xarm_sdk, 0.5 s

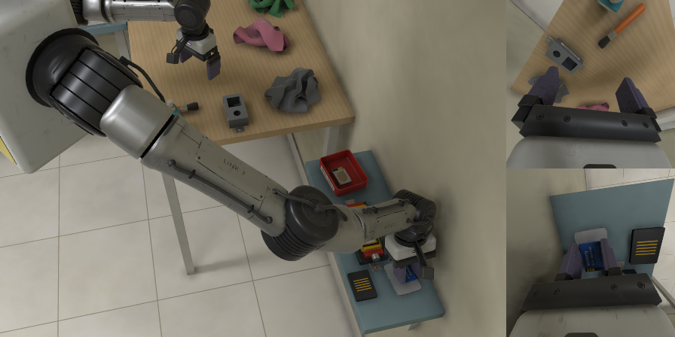R 393 -674 48, -18 -29 -94, -85 53 0, 33. L 477 48 187, 0 0 -100, 0 100 0, 94. Base. Camera -227 -784 1133, 45 41 -79, 66 -75 -2
right.set_servo_cartesian([393.0, -674.4, 48.1, -179.8, -20.1, -122.2])
right.set_gripper_position(297)
left.set_servo_cartesian([476.9, 47.6, 187.0, -180.0, 0.0, -180.0])
left.set_gripper_position(850)
base.move(0.0, 0.0, 0.0)

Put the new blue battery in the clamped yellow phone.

right.set_servo_cartesian([409.9, -595.4, 80.3, -180.3, -24.6, -124.9])
right.set_gripper_position(243)
left.set_servo_cartesian([476.9, 47.3, 187.0, -180.0, 0.0, -180.0])
